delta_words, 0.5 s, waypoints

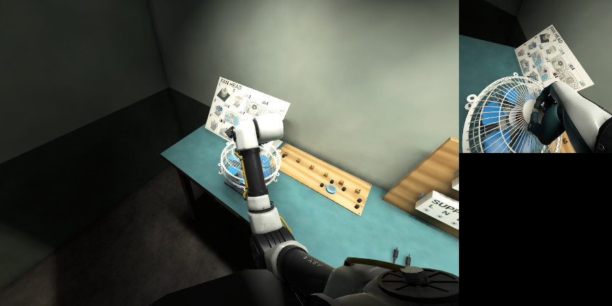R 85 515 503, 0 100 0, -7 0 100, 1, tips 18 34 106, 19 56 108, 6 44 66, -9 41 59, -20 37 55. Base. Head -15 46. Camera 708, 0 72 69, 100 0 0

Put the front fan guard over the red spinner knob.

R left 3 down 4 away 2 ccw 2 close 1t502514492i503486490m500500500r500500500l500500500 B500500500 E500500
